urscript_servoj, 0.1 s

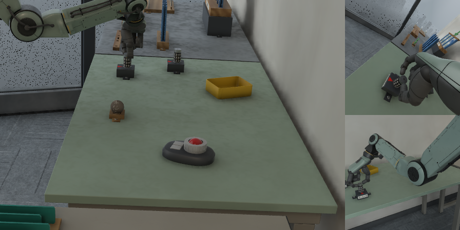R joints 8 35 74 36 -98 -68, 702 37 817, 0 0 -100, 37 93 0, 12, tips 14 34 129, 33 77 131, 8 54 84, -13 51 75. Torso joints 564. Camera 83 -1817 1416, 37 85 -38, 93 -37 6
servoj([0.1411, 0.6174, 1.2908, 0.6335, -1.7038, -1.1825])
rq_move(228)
set_thumb([0.014, 0.034, 0.129])
set_index([0.033, 0.077, 0.131])
set_middle([0.008, 0.054, 0.084])
set_ring([-0.013, 0.051, 0.075])
set_torso([0.564])

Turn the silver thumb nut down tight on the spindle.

rq_move(244)
set_thumb([0.008, 0.039, 0.129])
set_index([0.038, 0.071, 0.131])
